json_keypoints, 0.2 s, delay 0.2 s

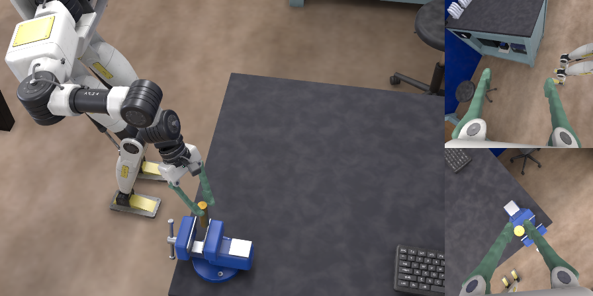R 574 -752 1145, 40 -23 -89, -51 -86 -1, 22. L 327 447 1318, 38 -56 -73, -92 -20 -33, 124. Camera 887 -1603 2518, -17 59 -79, 98 21 -6
{"right": {"points": [526.1, -723.9, 1252.0, 584.5, -733.6, 1145.4, 562.7, -769.9, 1145.2]}, "left": {"points": [280.9, 515.0, 1405.5, 260.6, 433.1, 1293.9, 393.4, 461.5, 1341.8]}}

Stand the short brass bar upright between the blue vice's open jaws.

{"right": {"points": [512.7, -740.4, 1252.3, 565.1, -761.1, 1145.9, 554.5, -778.2, 1145.9]}, "left": {"points": [281.0, 515.6, 1405.2, 260.7, 433.8, 1293.5, 393.5, 462.2, 1341.4]}}
